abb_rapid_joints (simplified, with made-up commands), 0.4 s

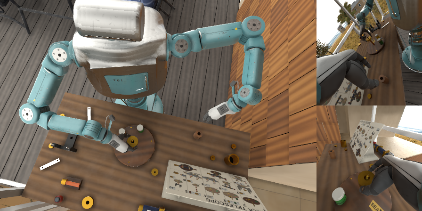R joints 55 42 -71 121 50 -49 60, 399 -9 129, -25 49 -83, 89 45 0, 32, tips 14 15 124, 16 79 125, 6 46 62. L joints 57 102 -57 117 128 -61 -64, 335 381 224, 0 -1 -100, -34 94 -1, 29, tips 15 -17 124, 15 -78 125, 6 -43 74. Torso joints 323. Base. Camera 577 82 1122, -34 6 -94, 10 99 2
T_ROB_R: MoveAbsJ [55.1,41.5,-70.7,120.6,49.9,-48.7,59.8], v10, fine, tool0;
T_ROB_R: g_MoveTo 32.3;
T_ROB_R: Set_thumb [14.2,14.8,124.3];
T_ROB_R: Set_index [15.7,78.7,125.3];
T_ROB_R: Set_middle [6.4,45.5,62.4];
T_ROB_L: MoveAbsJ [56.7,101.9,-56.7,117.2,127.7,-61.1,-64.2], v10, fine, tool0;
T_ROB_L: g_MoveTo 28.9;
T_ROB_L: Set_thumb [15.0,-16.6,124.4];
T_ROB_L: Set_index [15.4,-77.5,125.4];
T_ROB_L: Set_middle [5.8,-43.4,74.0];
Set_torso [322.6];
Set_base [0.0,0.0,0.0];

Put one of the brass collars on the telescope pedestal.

T_ROB_R: MoveAbsJ [51.9,41.0,-72.0,117.5,47.4,-45.1,57.9], v80, fine, tool0;
T_ROB_R: g_MoveTo 17.2;
T_ROB_R: Set_thumb [16.1,35.8,120.2];
T_ROB_R: Set_index [17.5,57.9,121.4];
T_ROB_R: Set_middle [6.5,45.5,62.3];
T_ROB_L: g_MoveTo 28.5;
T_ROB_L: Set_thumb [14.8,-16.9,124.2];
T_ROB_L: Set_index [15.2,-76.8,125.3];
T_ROB_L: Set_middle [5.7,-43.4,74.1];
Set_base [0.1,-0.1,0.0];
